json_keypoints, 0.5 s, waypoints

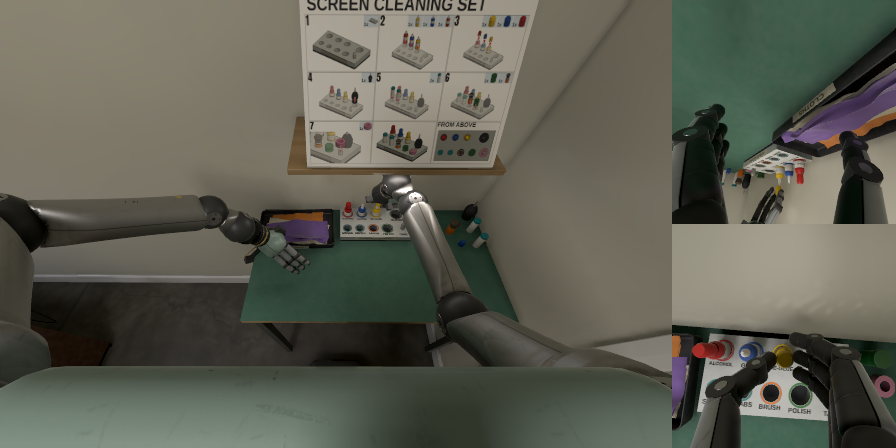R 711 -159 120, 49 2 -87, 14 -99 6, 17, tips 0 -17 145, 23 15 147, 0 17 147, -23 16 146. L 518 150 93, 23 -39 -89, 85 52 -1, 126, tips 0 75 145, 23 -74 147, 0 -74 147, -23 -74 147. Base. Head 0 54. Camera 129 1 783, 58 0 -81, 0 -100 0
{"right": {"points": [652.1, -160.9, 224.8, 708.5, -140.7, 119.3, 713.8, -177.3, 121.5], "thumb": [0.0, -17.4, 144.8], "index": [23.0, 14.9, 146.5], "middle": [0.0, 17.4, 146.7], "ring": [-23.0, 16.4, 145.7]}, "left": {"points": [489.7, 197.4, 200.2, 579.9, 188.1, 92.9, 455.2, 112.1, 94.0], "thumb": [0.0, 75.4, 144.9], "index": [23.0, -73.8, 146.6], "middle": [0.0, -73.8, 146.8], "ring": [-23.0, -73.9, 146.7]}, "base": [0.0, 0.0, 0.000], "head": [0.001, 0.948]}

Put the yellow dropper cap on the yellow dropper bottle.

{"right": {"points": [654.5, -157.6, 224.1, 712.1, -144.6, 119.1, 715.2, -166.4, 120.4], "thumb": [0.0, -14.6, 143.9], "index": [23.0, 15.6, 145.8], "middle": [0.0, 13.7, 145.7], "ring": [-23.0, 16.8, 145.8]}, "left": {"points": [489.7, 197.2, 200.3, 579.9, 188.0, 93.0, 455.1, 112.0, 94.0], "thumb": [0.0, 75.0, 145.2], "middle": [0.0, -73.2, 147.2], "ring": [-23.0, -74.0, 146.8]}, "base": [0.0, -0.1, 0.000]}
